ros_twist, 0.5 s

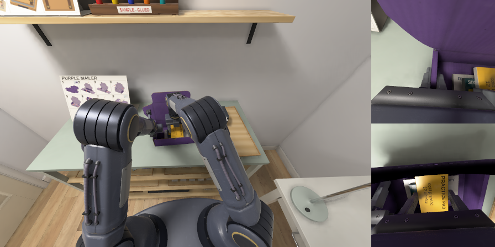R 533 -17 892, 0 0 -100, -1 -100 0, 73. L 570 113 867, 59 -2 -81, -2 -100 0, 9. Base. Camera 51 -10 1471, 67 -8 -74, -12 -99 0

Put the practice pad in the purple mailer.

right_twist: {linear: {x: 0.002, y: 0.000, z: -0.002}, angular: {x: 0.00, y: 0.00, z: 0.00}}
right_gripper: {position: 0.084}
left_twist: {linear: {x: 0.000, y: 0.000, z: 0.000}, angular: {x: 0.00, y: 0.00, z: 0.00}}
left_gripper: {position: 0.006}
cmd_vel: {linear: {x: 0.000, y: 0.000}, angular: {z: 0.000}}
